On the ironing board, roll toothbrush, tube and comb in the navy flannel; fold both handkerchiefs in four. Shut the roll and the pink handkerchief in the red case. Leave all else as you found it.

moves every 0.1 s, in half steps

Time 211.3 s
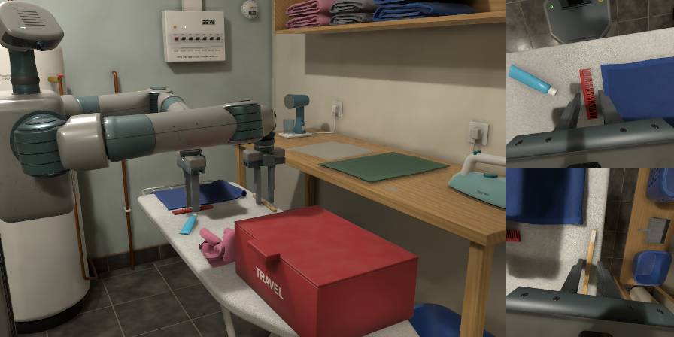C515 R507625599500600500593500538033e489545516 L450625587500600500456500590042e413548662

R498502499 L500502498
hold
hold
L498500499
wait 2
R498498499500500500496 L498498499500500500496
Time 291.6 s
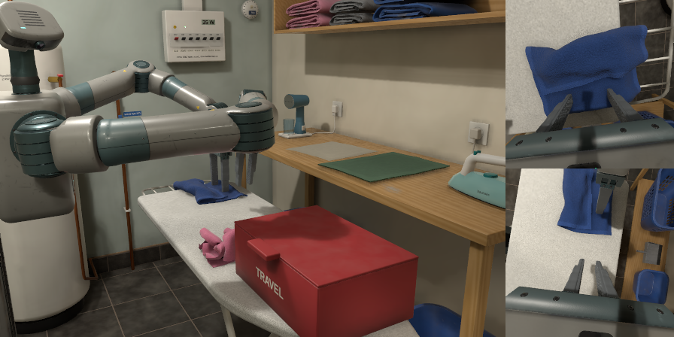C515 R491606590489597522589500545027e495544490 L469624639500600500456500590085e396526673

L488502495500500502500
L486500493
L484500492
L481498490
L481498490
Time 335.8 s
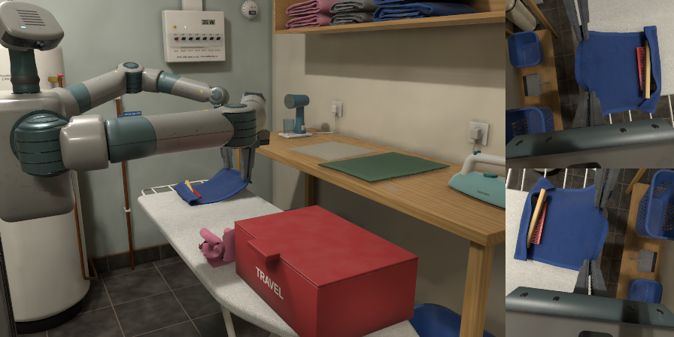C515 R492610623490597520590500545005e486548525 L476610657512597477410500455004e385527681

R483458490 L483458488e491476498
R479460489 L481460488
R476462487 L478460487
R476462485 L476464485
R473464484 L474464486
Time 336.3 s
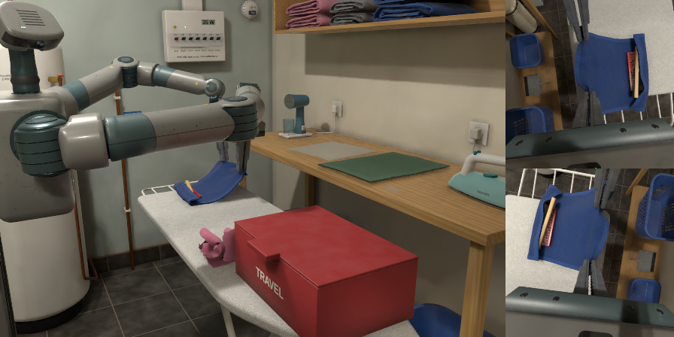C515 R488603622490597520590500545005e487544523 L472602655512597477410501455004e381522681

R473466482 L472466484
R471468482 L472466484
R469468483 L469468483
R469468483500500502500 L469470483
R467470481499500502500 L467470481
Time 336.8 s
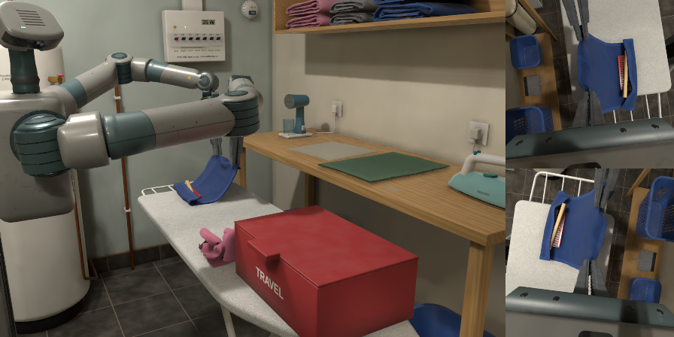C515 R483597619490597520590500545005e488540520 L467597652512597477410501455004e376518683

R467472481 L466472479499502502500
R466474479499500504500 L466472479
R466474479499500504500 L466474479499500504500
R466476479 L464474480499500504500e484484500
R462476480499500502500 L464476480
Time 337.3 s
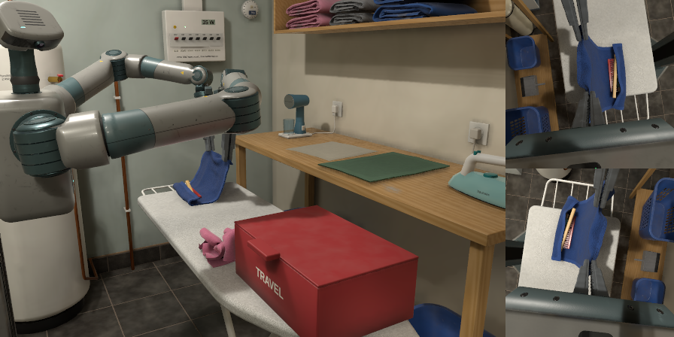C515 R477593616488597520590502544005e488538518 L461592649510597476410499456004e371516684

R462478480499500502500 L462476480499500502500
R462480478497500505500 L462480480499500502500
R462482478 L462482478497500503500
R462486478 L462486478
R459488477499500502500 L459488477499500504500
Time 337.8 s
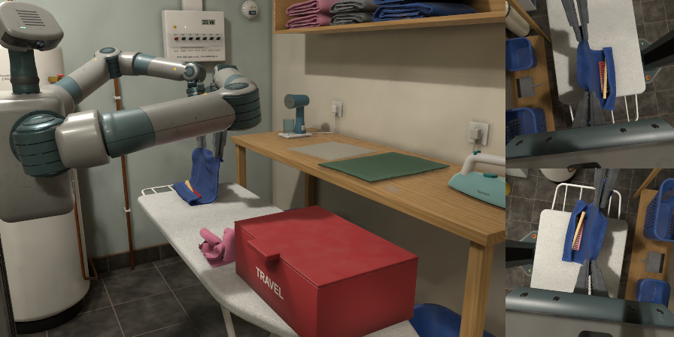C515 R469589612486597518590505544005e489536516 L453588645509596475410496456004e366513685

R459492477499500504500 L458492477499500504500
R458494477498500507500 L458494477497500505500
R458496477498500507500 L459494477498500507500e486498503
R458496477496500507500 L459496477498500507500e488494501
R457496475 L459496477498500507500e488494501
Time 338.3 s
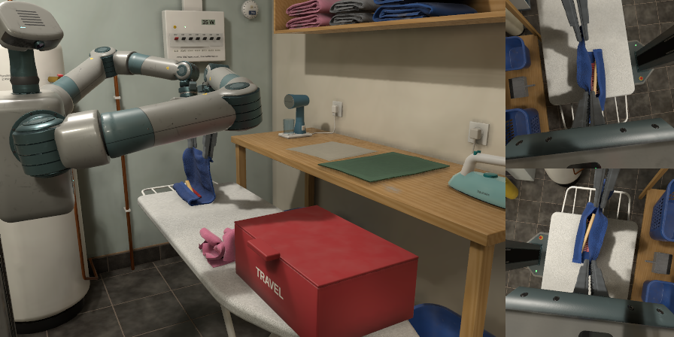C515 R460588608482597517589509544005e489535514 L445587641505596474411493456004e361513686

R459496475497500505500 L457496475498500507500e484498504
R459496475497500505500 L458496477497500505500e484500504
R459496477498500507500 L458496477498500507500
R458498477498500507500 L458498477496500507500
R458498477498500507500 L458498477496500507500
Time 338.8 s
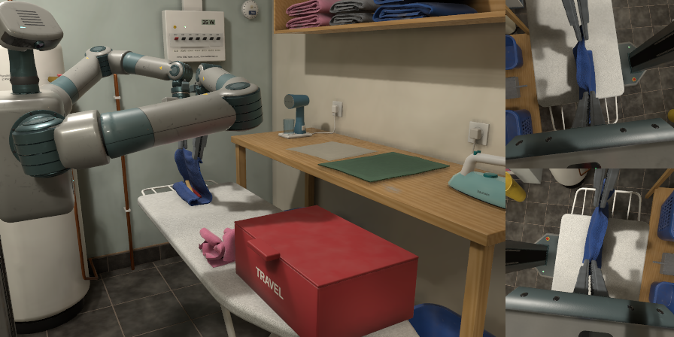C515 R452588604479597515589513544005e489535513 L437587637501596472411488456004e357512686

R458502477498500507500 L457500475
R459504477498500507500 L459502477498500507500
R459508477498500507500 L459508477498500507500
R461510476498500507500 L462512478498500507500
R462516478498498507500 L462516478498500507500
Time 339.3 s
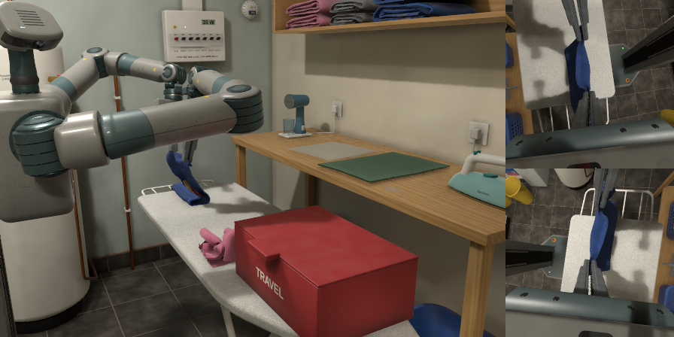C515 R445589600475596513588517543005e490537512 L429589633498595470412484456004e353513688

R462518480497498505500 L462518480497500505500e491506504
R465518482497500505500 L464518480497502505500
R469516483497500505500 L469516483497500505500
R476512485 L476512485
R483510490 L483508490
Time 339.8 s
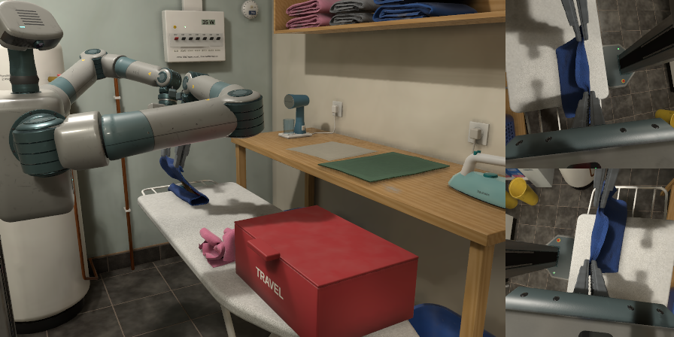C515 R439593597472595512588521543005e490539512 L423592630495595468412481456004e351514689

R490506492 L490504492499500502500
hold
hold
hold
hold
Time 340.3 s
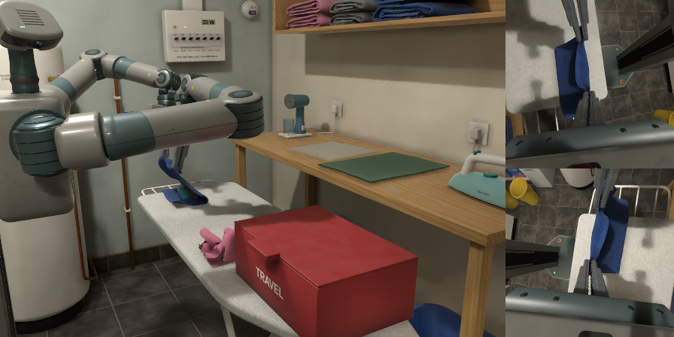C515 R438594597472595511588521544005e491540512 L422593630494594468412480457004e351515689

hold
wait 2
R504496499 L504496499
R509492502 L509494502502500500500
R518490506501500498500 L516492506501500498500
R525486510 L523490509
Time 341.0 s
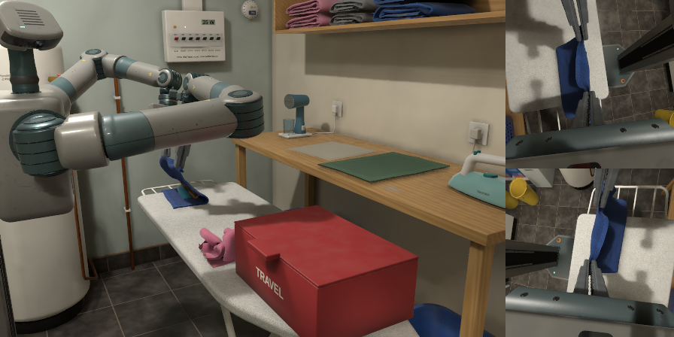C515 R440593597472595512588520544005e491540512 L424592631495595468412480457004e351515689

R534484514503500495500e497482503 L532488513503500495500
R540484519502500493500e496484507 L539486517
R544484520502500493500e496484507 L543486518503500495500
R546486522502500493500 L546488520503500495500
R548490521502500493500 L546490520503500495500
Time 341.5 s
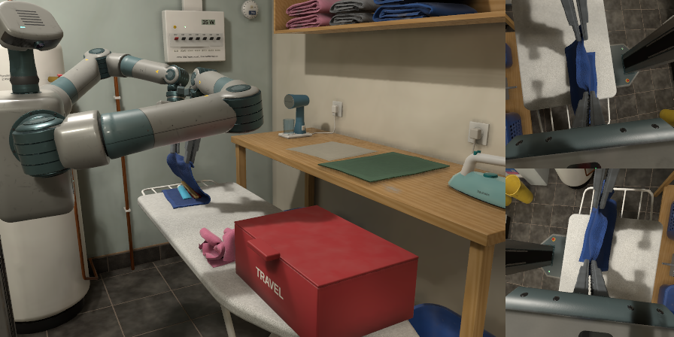C515 R448590602476596513588517544005e490537512 L432590635497595470412484456004e355514688

R548494521502502493500 L546494522504500493500e529494491
R548496521504502493500 L546496522504500493500
R548498521504500493500 L546498522504500493500
R548502521504500493500 L548500521504500493500
R550504521504500493500 L548502521504500493500
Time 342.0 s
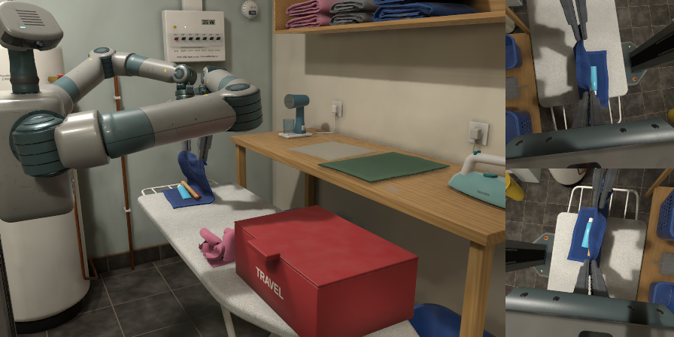C515 R457590606479597515589512544005e489536514 L440590639501596472411488456004e360513686

R548506521504500493500 L548506521504500493500
R548506521504500493500 L549508523504500493500
R548508521504500491500 L549508523504500493500
R546510522504500491500 L548510521504500491500e531506493
R546512522504500493500 L546512522504500491500
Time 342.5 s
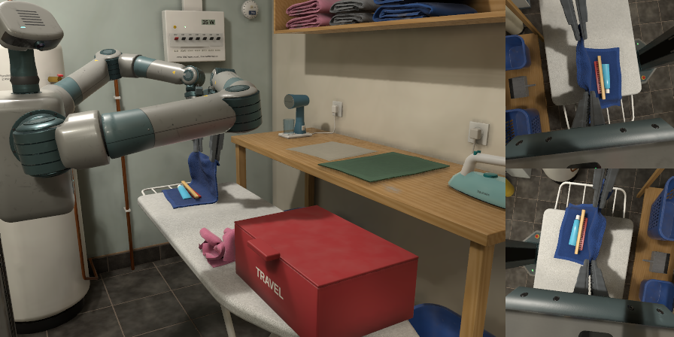C515 R467592611484597517589507544005e489537515 L450592644505596474410493456004e365515685

R546514522504500493500 L546514522504500491500
R546518520504500493500 L544518520504500493500
R544522520504500493500 L544520520504500493500
R542526519504500493500 L542524519504500493500
R541528517504500493500 L541526517504500493500
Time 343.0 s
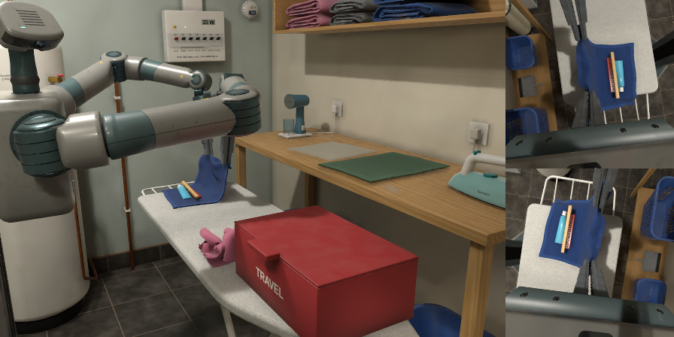C515 R476596616489597520590501545005e489539517 L460596649510597476410499456004e371517684

R539530517504500493500 L539530517504500493500
R537532516504500493500 L537532516504500493500
R535534516504500491500 L537534516504500491500
R534536514504500491500 L534536514504500491500e524518496
R532538513504500491500 L532538515506498490500
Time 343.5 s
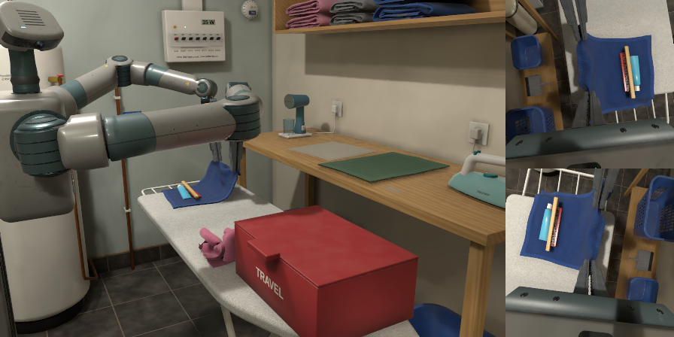C515 R484603619494597522589496545005e488543519 L468603652515597479410504456004e375521684

R530540513506502490500 L528540514506498490500
R527542510506502490500 L526544512505500488500
R525544510505500488500 L525544510505500488500
R525544508505500488500 L525544508505500488500
R523546509506500490500 L523544509506500490500
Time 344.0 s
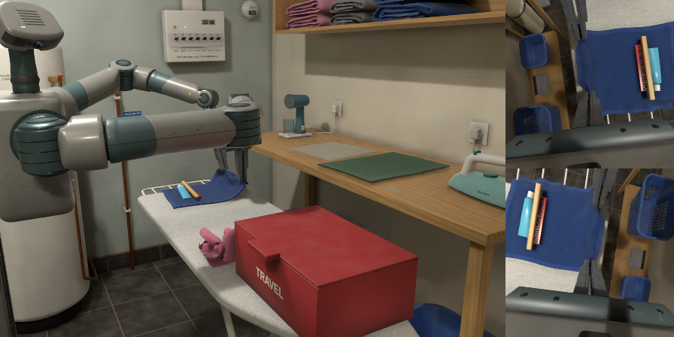C515 R489612622501597525589488544005e488547520 L473612655521596482411512456004e377525684

R521546509504500491500 L523544509504500491500
R521544509504500493500 L520544507504500493500
R516542506502500493500 L516544506502500493500
R511538503503500495500 L509538504503500495500
R504532499 L504530501
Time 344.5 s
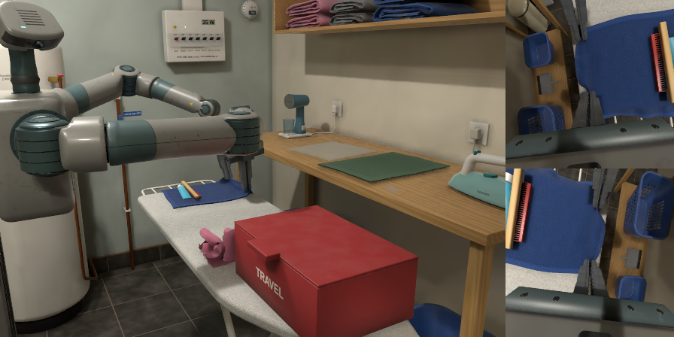C515 R493620624504596527588484544005e488553520 L476621657525595484411516456004e379530684

R499522496 L500520498
L497512497
hold
hold
hold
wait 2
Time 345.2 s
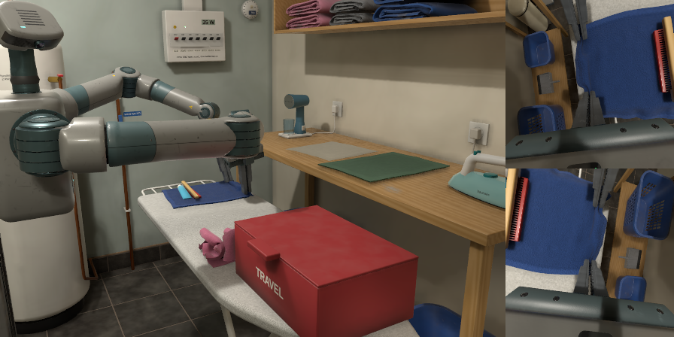C515 R493623624505596527588483544005e488554520 L476624657526595484412517457004e380531685

R500498498500500500509 L499498496500500498510
R500496498500500500515 L499496496500500498516
R502492500 L501492498e505498497
R504486501 L506486499500500500503e511494493
R504476501500500502500 L506476499
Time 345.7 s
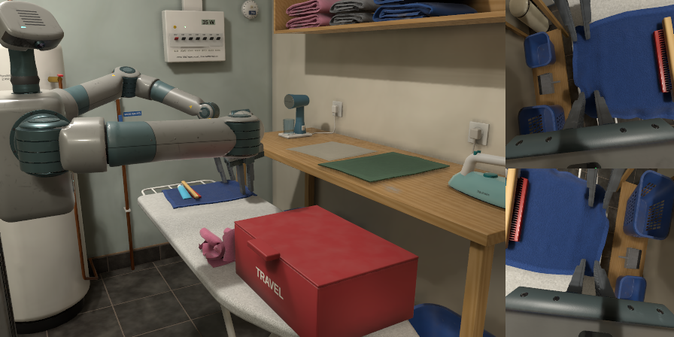C515 R493623624505596527588483544020e488554520 L477623657527595484412517456022e380531684

R500466498501500504506 L501464498499500502504
R493456496499500506500 L495454495497500505500
R486450491498500507500 L486448491498500507500
R472454486496500507500 L472454486498500507500
R460462481 L462464478498500507500
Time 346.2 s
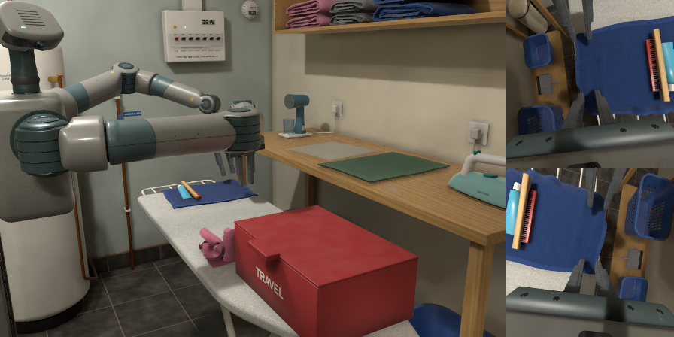C515 R492615623502596526589487544026e488550520 L475615656524596482411514456026e379527684

R449472475497500505500 L453472474498500507500
R446478474497500505500 L450478471
R444482472 L448482471497500505500e475484506
R444486472497500505500 L448486471
R442488473 L446488472499500504500
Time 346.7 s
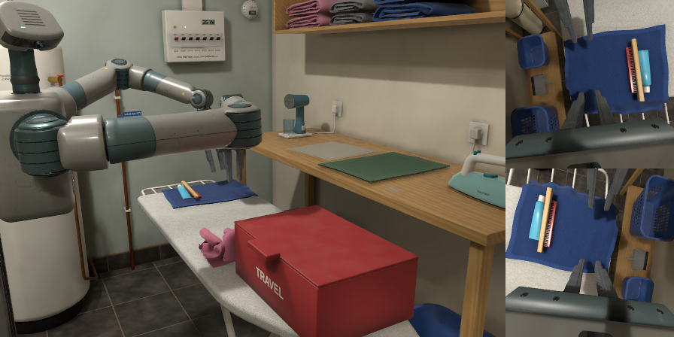C515 R482611619499597525589490544026e489547517 L466611652521596481411510456026e373523686

R442490473499500504500 L446490472499500504500
R442492473499500504500 L446490472499500504500
R442492473499500504500e502494493 L445492470497500505500
R442494473497500505500e501492496 L445492470
R442494473 L445494470497500505500
